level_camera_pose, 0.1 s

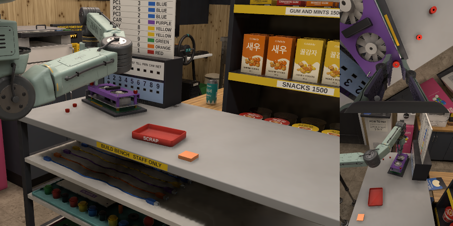R -298 308 1452, 0 100 0, -97 0 -26, 20. Base. Camera 400, 1 29 96, 100 -4 0
R425577613500600500403500474020 B500500500

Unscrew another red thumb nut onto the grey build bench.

R425577613500600500403500476028
